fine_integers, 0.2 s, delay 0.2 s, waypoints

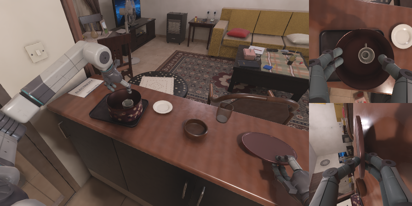R 551 -206 997, 88 30 -36, -34 -11 -93, 0, tips 0 -8 145, 12 6 146, -12 6 146. L 593 489 1075, 40 3 -91, 9 -100 0, 75, tips 0 47 145, 12 -46 146, -12 -46 147. Camera 102 40 1513, 68 36 -64, 45 -89 -3
55134,-20570,99672,-16483,11899,-8120,0,0,-831,14453,1151,606,14636,-1151,581,14622,59316,48878,107487,-30551,-1342,-6466,7530,0,4681,14532,1152,-4564,14633,-1151,-4554,14673

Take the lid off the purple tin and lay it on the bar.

55209,-20560,97342,-16688,12083,-7948,0,0,1471,13040,1151,-1373,13558,-1152,-1404,13538,59317,48868,107508,-30560,-1417,-6501,7574,0,4689,14531,1151,-4543,14631,-1152,-4558,14671
